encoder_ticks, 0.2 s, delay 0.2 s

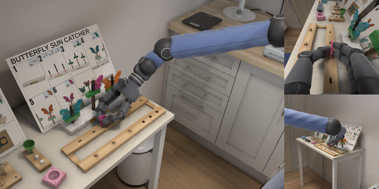R joints 78 29 -98 90 -33 26 143, 766 147 52, -17 81 -57, 97 23 2, 4, tips 0 -14 176, 15 12 178, -15 13 178. Torso joints 736. Base. Camera 10 489 844, 65 -43 -63, -52 -85 6
2935,2379,936,3073,1669,2339,3671,4,0,-14,176,15,12,178,-15,13,178,736,0,0,2048

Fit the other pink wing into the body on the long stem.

2936,2381,938,3076,1667,2338,3673,1,0,-13,176,15,10,178,-15,8,178,736,0,0,2048
